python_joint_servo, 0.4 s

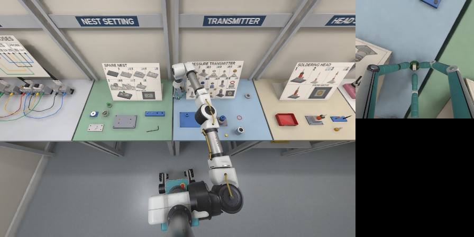R joints 95 4 -74 17 -106 94 116, 782 -91 881, 0 -1 -100, 23 97 -1, 25, tips 0 -20 199, 16 9 200, -17 10 199. Torso joints 270. Base. Camera 135 -12 1774, 44 -5 -90, -11 -99 0
arm.servo_j([1.662, 0.070, -1.294, 0.300, -1.849, 1.636, 2.019])
arm.gripper.move(0.025)
arm.move_thumb(0.000, -0.020, 0.199)
arm.move_index(0.016, 0.009, 0.200)
arm.move_middle(-0.017, 0.010, 0.199)
torso.move(0.270)
base.move(0.000, 0.000, 0.000)

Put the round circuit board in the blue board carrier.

arm.servo_j([1.654, 0.069, -1.295, 0.297, -1.849, 1.628, 2.024])
arm.gripper.move(0.014)
arm.move_thumb(0.000, -0.014, 0.198)
arm.move_index(0.009, 0.005, 0.197)
arm.move_middle(-0.010, 0.006, 0.197)
